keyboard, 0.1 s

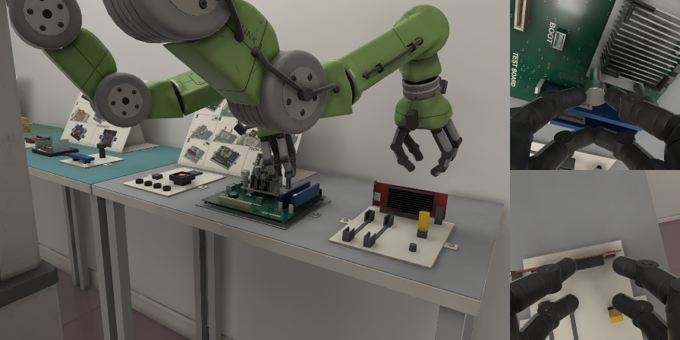R 337 172 742, 30 90 30, 71 0 -71, 30, tips 18 -23 147, 18 23 147, -18 23 147, -18 -23 147. L 71 232 867, 25 97 -7, 27 0 96, 13, tips 19 15 146, 18 -15 146, -18 -6 143, -18 5 142. Base. Camera 1192, 0 25 97, 100 -1 0

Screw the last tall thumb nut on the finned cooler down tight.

L> a2 s3 e13 x13 middle 0 -1 1 ring 0 1 1
